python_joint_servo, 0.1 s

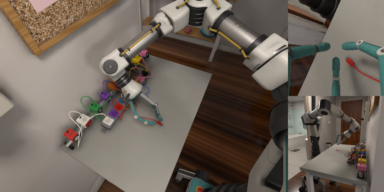R joints 112 30 -117 97 144 -92 60, 409 -112 87, -72 8 -69, 69 -7 -72, 26, tips 0 -19 200, 17 10 200, -17 10 199. Torso joints 279. Base. Camera 277 201 681, 32 -53 -79, -88 -47 -4
arm.servo_j([1.949, 0.531, -2.050, 1.689, 2.506, -1.598, 1.046])
arm.gripper.move(0.026)
arm.move_thumb(0.000, -0.019, 0.200)
arm.move_index(0.017, 0.010, 0.200)
arm.move_middle(-0.017, 0.010, 0.199)
torso.move(0.279)
base.move(0.000, 0.000, 0.000)

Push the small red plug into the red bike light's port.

arm.servo_j([1.905, 0.535, -2.043, 1.693, 2.484, -1.577, 1.046])
arm.move_thumb(0.000, -0.020, 0.199)
torso.move(0.281)
